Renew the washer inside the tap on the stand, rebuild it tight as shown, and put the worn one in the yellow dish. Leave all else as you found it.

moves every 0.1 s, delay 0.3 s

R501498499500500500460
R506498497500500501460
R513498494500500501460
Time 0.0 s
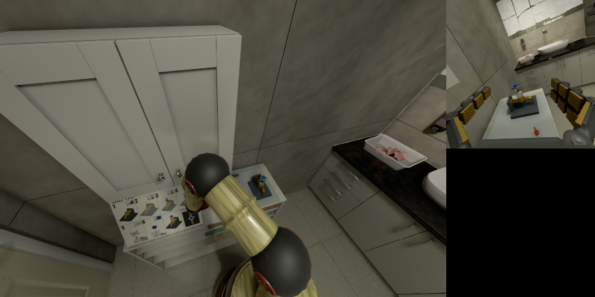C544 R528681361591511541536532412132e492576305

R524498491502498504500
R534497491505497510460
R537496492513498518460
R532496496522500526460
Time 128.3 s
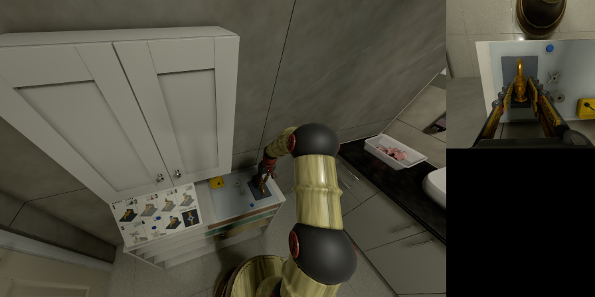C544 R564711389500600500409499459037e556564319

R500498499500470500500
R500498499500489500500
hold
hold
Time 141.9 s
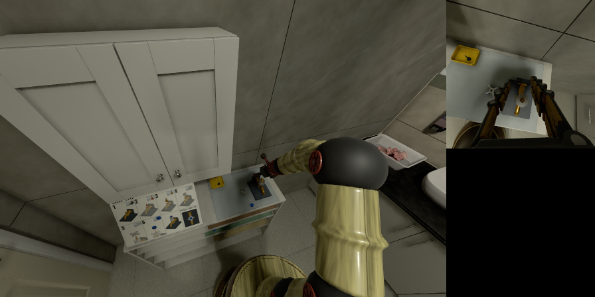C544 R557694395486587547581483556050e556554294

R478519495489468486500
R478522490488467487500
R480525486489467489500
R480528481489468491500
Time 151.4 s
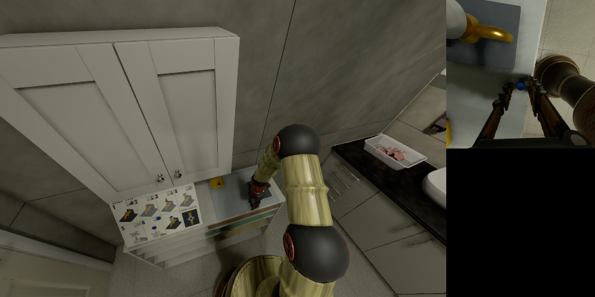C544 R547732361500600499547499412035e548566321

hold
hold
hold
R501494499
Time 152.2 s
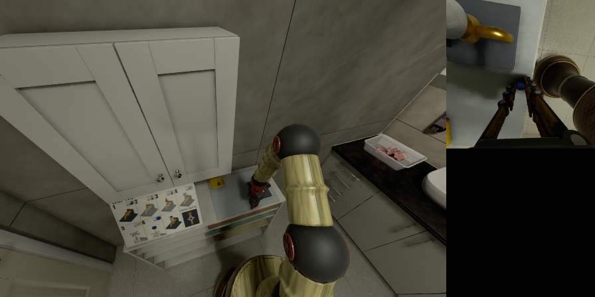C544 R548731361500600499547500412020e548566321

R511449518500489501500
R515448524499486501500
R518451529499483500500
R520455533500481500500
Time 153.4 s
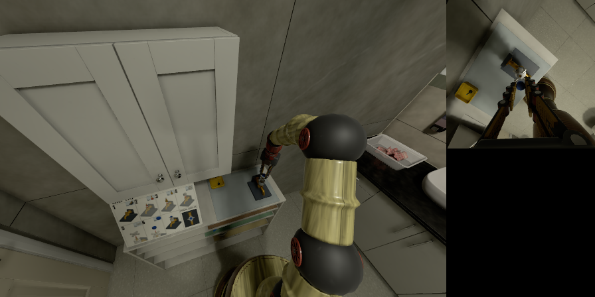C544 R564686388499600499586500450020e555551308

hold
hold
hold
R500505499
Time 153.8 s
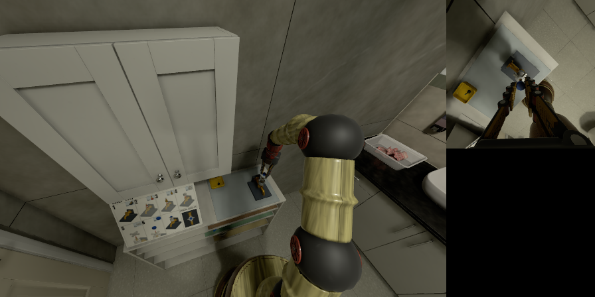C544 R565687390500600500588500453020e555551309

R500512499
R500517499
R500515499
R500512499
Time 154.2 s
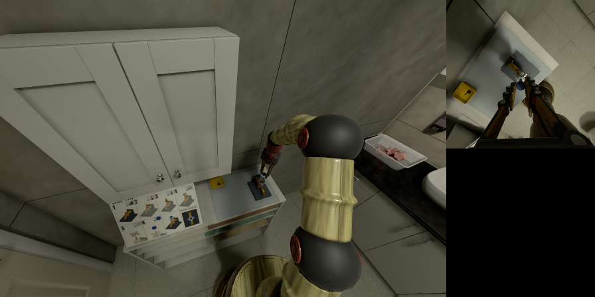C544 R565688390500600499588500453020e555552310

R501508498
hold
R501505499
hold
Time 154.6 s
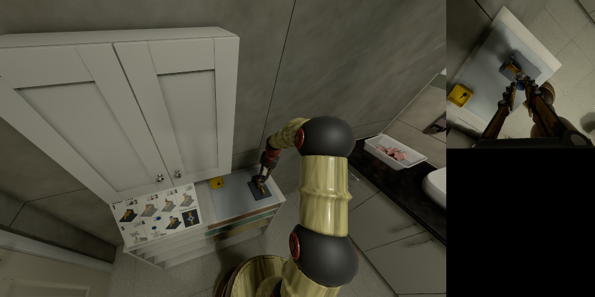C544 R565695390499600499588500453020e556555313

R501504499
R501504499501499500500
R501502499501495500500
R501500499500492500500
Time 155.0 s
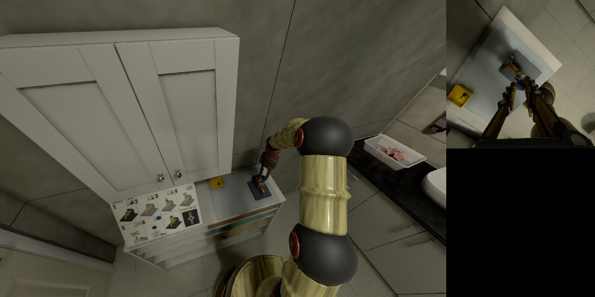C544 R565695390499600499588500453020e556555314

R501496499500492499500
R501491500501494499500
R501490499501497500500
hold
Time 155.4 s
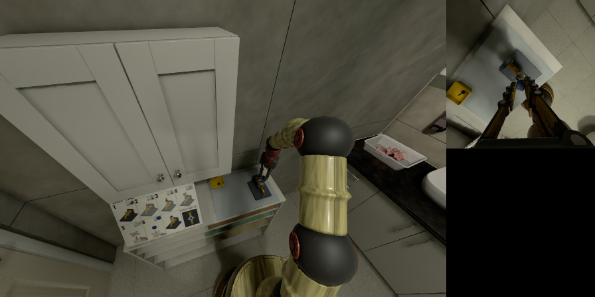C544 R565695390499600499591500458020e556555314

hold
hold
R501502499
R501505499
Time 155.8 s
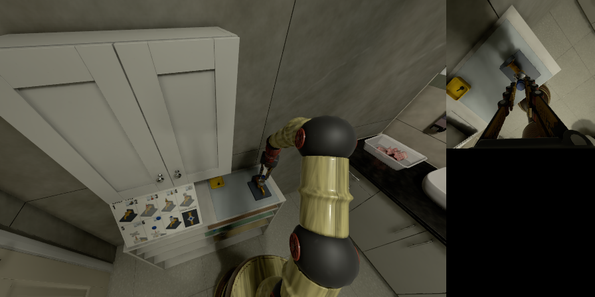C544 R565693390500600500593500463020e556554312

R500506498
R500505499
hold
hold
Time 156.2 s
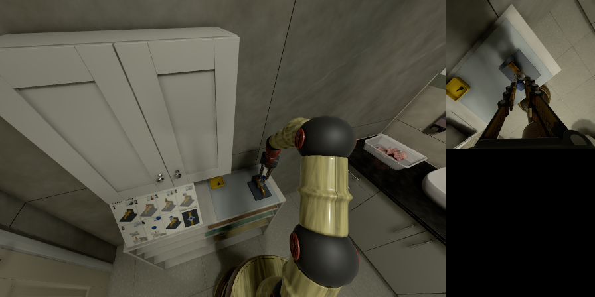C544 R565694390500600499593500463020e556555313

R501499499500498500500
R501494499500497500500
R501493499
hold
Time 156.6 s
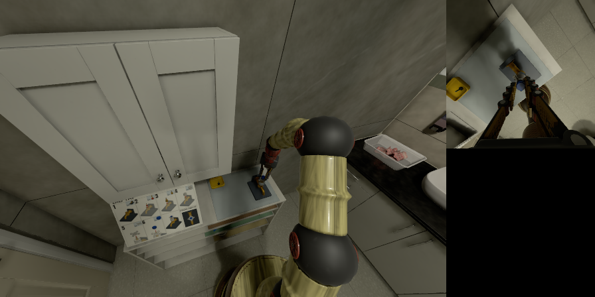C544 R565695390499600500593500463020e556555314

hold
hold
R500501498
R500504498
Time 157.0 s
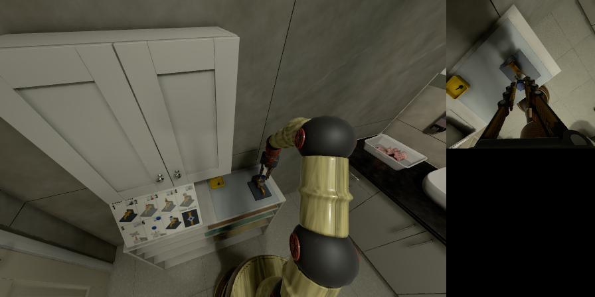C544 R565694389500600499594500466020e556554312

R500505498
R500504499
hold
hold
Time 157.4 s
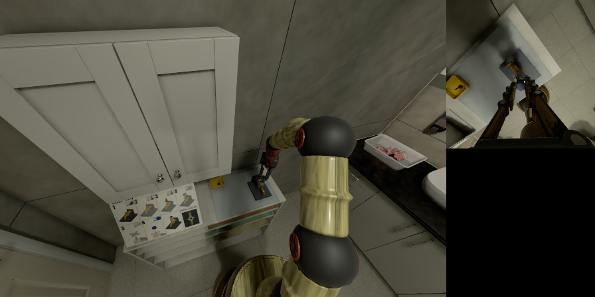C544 R565695389500600499594500466020e556555313

R501500498
hold
R501500498500503500500
R501500498500521500500
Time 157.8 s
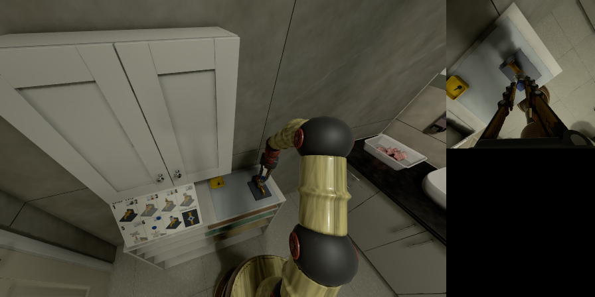C544 R565696389500600499594500466020e556555313

R501500498500541499500
R501500498499551499500
R501500498499552500500
R501500498499552500500
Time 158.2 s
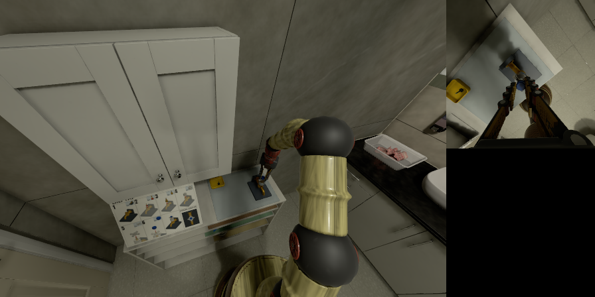C544 R565696389499600500589500454020e556555313

R501500498499553499500
R501500498499553499500
R501500498499553500500
R501500498499552500500
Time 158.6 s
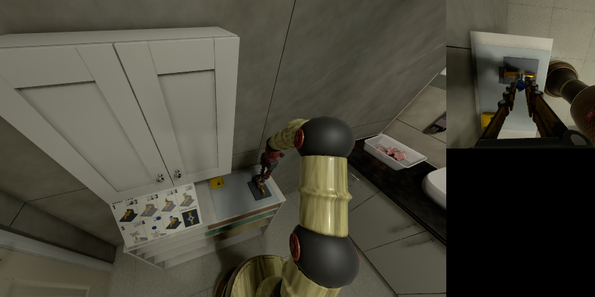C544 R565696389499600500542500409020e556555313

R501500498499552500500
R501500499498553500500
R501500499498553500500
R501500499499552500500
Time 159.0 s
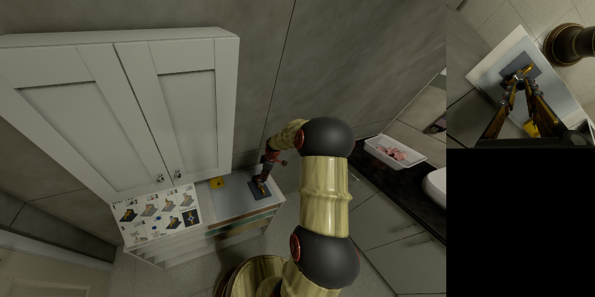C544 R565696389500600501458501409020e556555313

R501500499500553500500
R501500499499553500500
R501500499499552500500
R501501499500552500500
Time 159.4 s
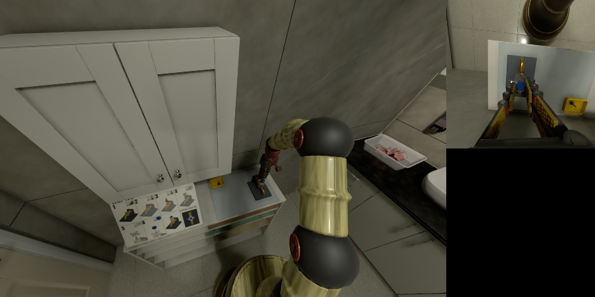C544 R565696390500600500406500465020e556556313

R501501499500553500500
R501501499500553500500
R501501499499553500500
R501501499499553500500
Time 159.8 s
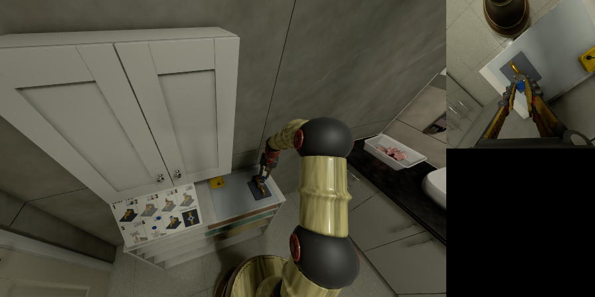C544 R565696390500600500409500541020e556556313

R501501499499552499500
R501501499499552499500
R501501499499553499500
R501501499500553499500
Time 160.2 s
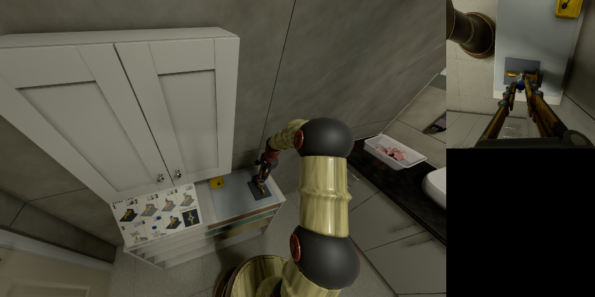C544 R565696390499600500455500589020e556556313

R501501499500553499500
R501501499499553500500
R501501499499552500500
R501501499499552499500
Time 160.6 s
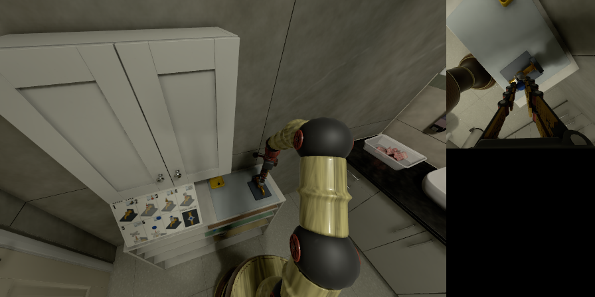C544 R564696390500600500539500592020e556556313

R501501499500549499510
R501501499500531500509
R502501499500512500500
hold
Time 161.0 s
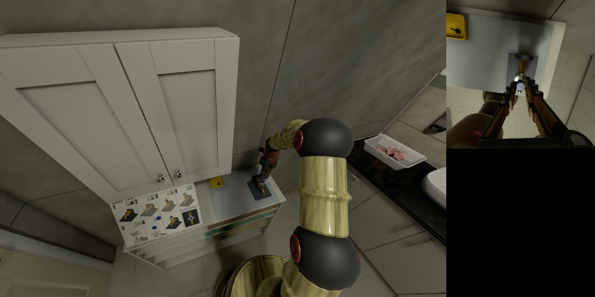C544 R564696390500600499592501538020e556556313

R501500498
hold
R500497498
hold
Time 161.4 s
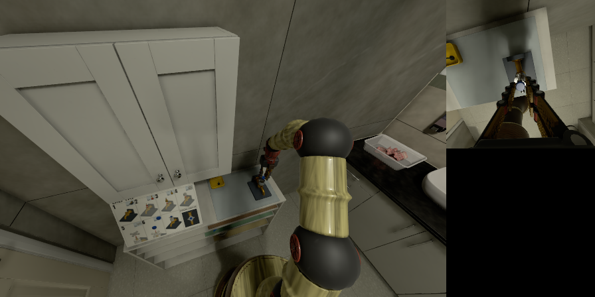C544 R565697390499600500599501511024e556556314

hold
R500498499500478500500
R500498499500456500500
R500498499501447501500
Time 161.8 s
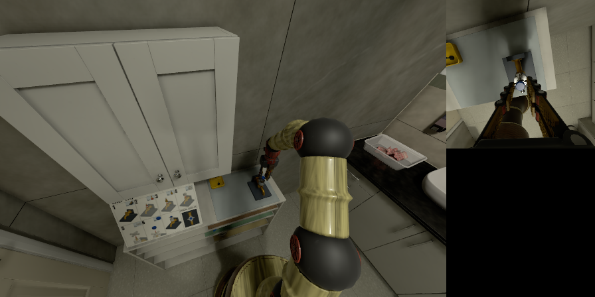C544 R565697389500600500599500511029e556556313

R501498499501447501500
R501498499501447500500
R500499499500447500500
R500499499500447500500
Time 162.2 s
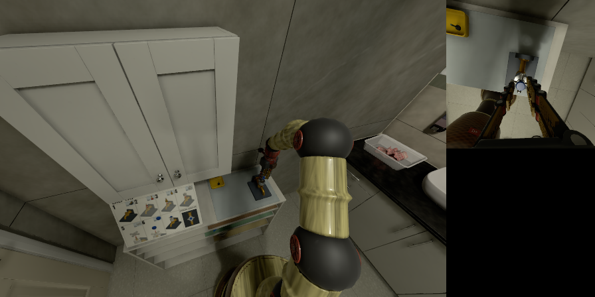C544 R564697389500600500581501559029e556556313

R501498499500447501500
R501498499501447501500
R500498499501447501500
R500498499501447500500
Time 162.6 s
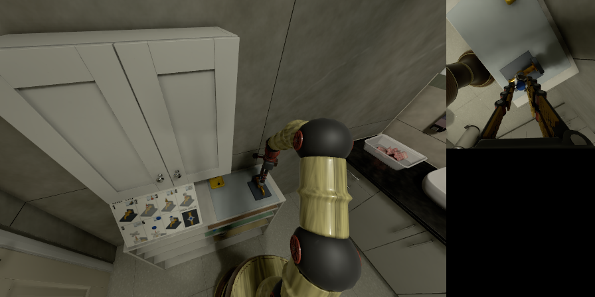C544 R565697389500600499514501599029e556556313

R500498499500447500500
R500499499500447500500
R501499499500447501500
R501499499501447501500
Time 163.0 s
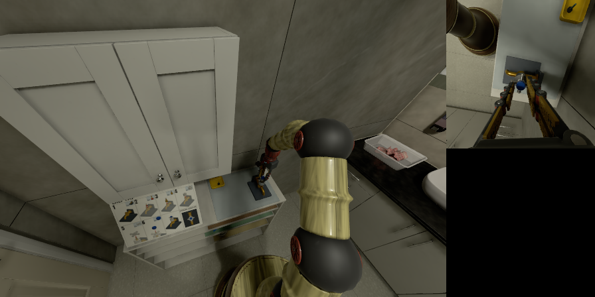C544 R564696389500600500440500580029e556556312

R501498499501447500500
R500498498501447500500
R500498499500446500500
R500499499500446500500
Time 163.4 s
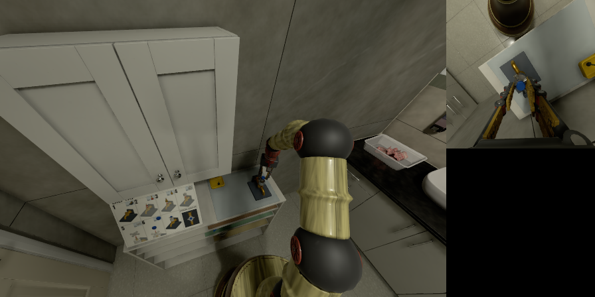C544 R565697389499600500401499513029e556556312

R500498499501447501500
R500498499501447501500
R501498499501447500500
R501498499500447500500
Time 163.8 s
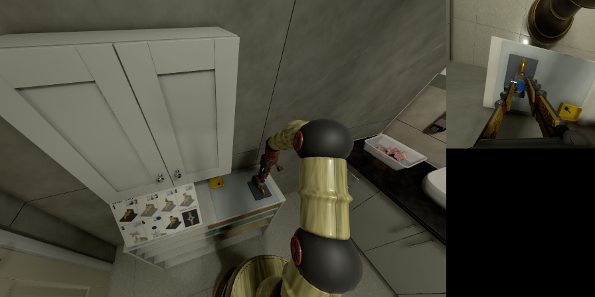C544 R565696389500600499422500437029e556557313

R500498499500451500470
R500498499501469501500
hold
R501498499500498500500
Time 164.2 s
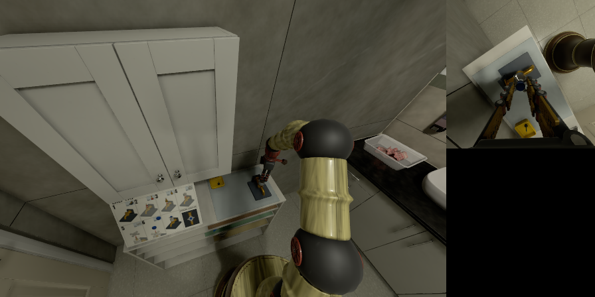C544 R565696389500600499490499401029e556557312

hold
hold
R500499498
hold
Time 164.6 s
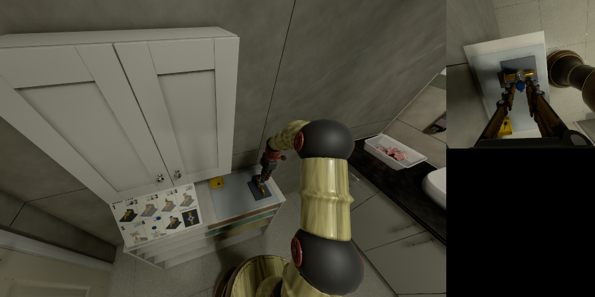C544 R565696389499600500518500402022e556556312

hold
R500499498500522500500
R500499498500545500500
R500499499499553500500
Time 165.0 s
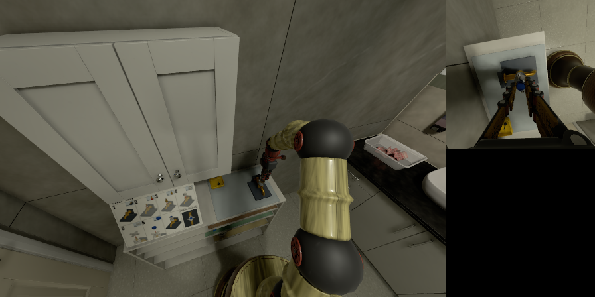C544 R565696389500600500518500402021e556556312

R500499499499553500500
R500499499499553499500
R500499499499553499500
R500499499499553500500
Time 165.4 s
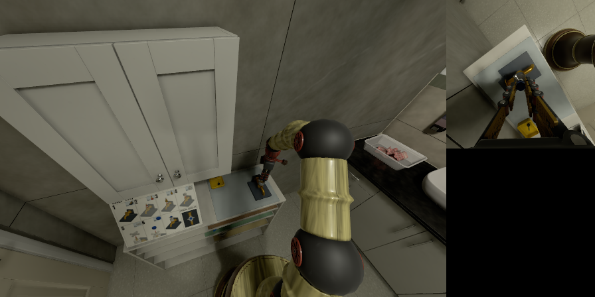C544 R565696389499600500466500406021e556557312

R500499499500553500500
R501499499500553500500
R501499499500553500500
R501499499499554499500
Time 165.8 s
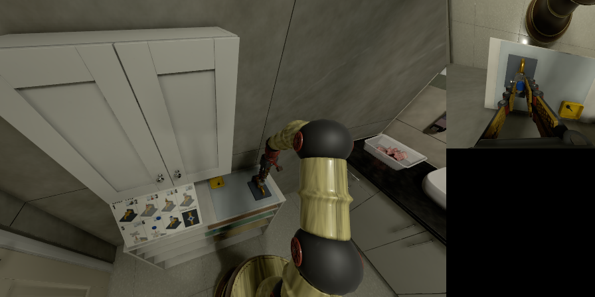C544 R565696389500600499409499458021e556557312

R501499500499554499500
R501499499499553499500
R501499499500553499500
R501499499500553499500
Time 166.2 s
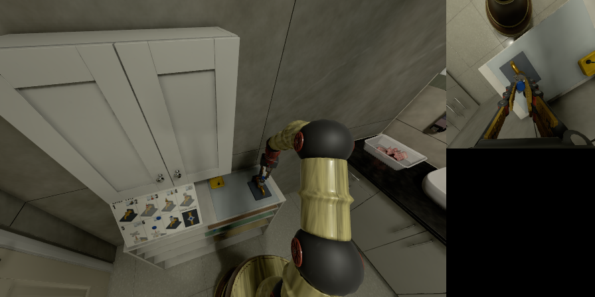C544 R565696389499600500407499536021e556557312

R501499499499553499500
R501499499499553499500
R502499499499553499500
R502499499499553500500
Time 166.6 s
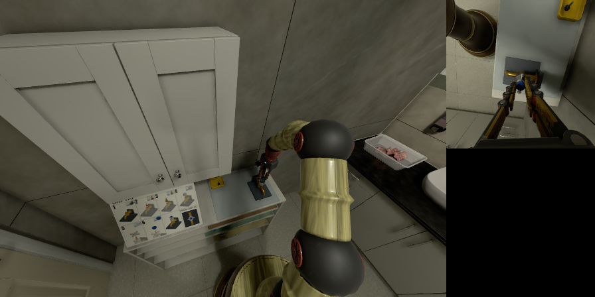C544 R564696389499600500460500592020e556557312

R502499499499553500500
R502499499499553500500
R501499499499553499500
R501499498499554499500
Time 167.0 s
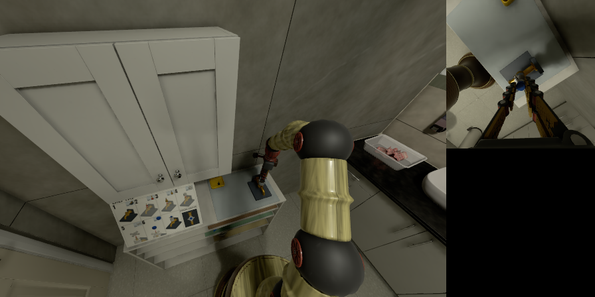C544 R565696389500600500537500593020e556557312

R502499498499550500510
R502499498500531500509
R501499498500511499500
Re501501509
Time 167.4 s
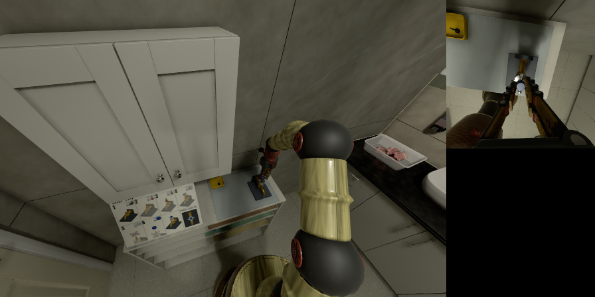C544 R564696389500600500592500538020e556557312

hold
R501499499
R500498499500500500500
R500498499
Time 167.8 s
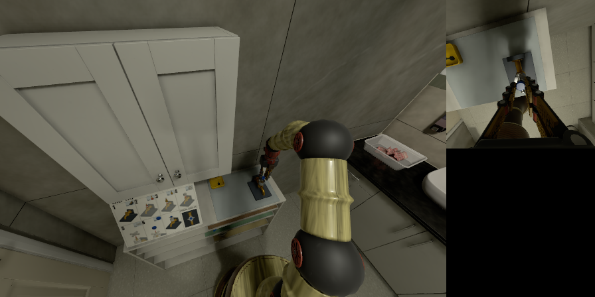C544 R565696389500600500599500511024e556557312

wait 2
R500499499500478501500
R500499499500456501500
R501499499501447500500
R501498499501447500500
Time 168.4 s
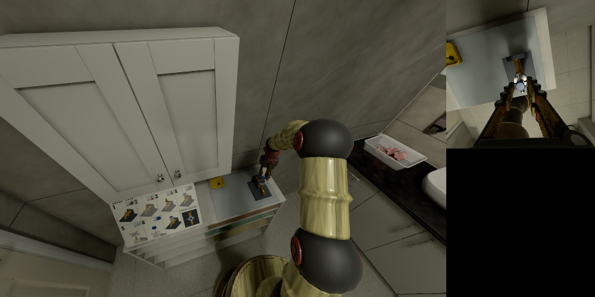C544 R565697389500600500599500511030e556556312

R500498498500447501500
R500498499500447501500
R500499499501447500500
R500498499501447500500
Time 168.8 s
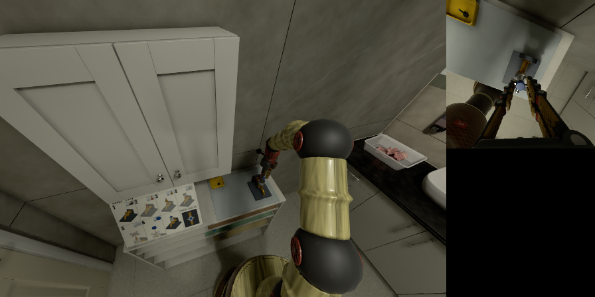C544 R565697389500600500568500574030e556557312

R500498499501446501500
R501498499500446501500
R501499499500447500500
R500499499501447500500
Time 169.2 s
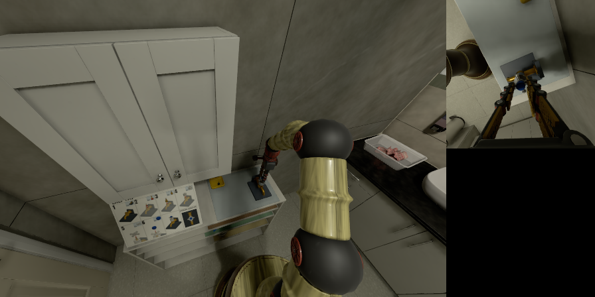C544 R564697389500600500495500600030e555557312

R500498499501447501500
R501498498500447501500
R501499499500447500500
R500499499501447500500
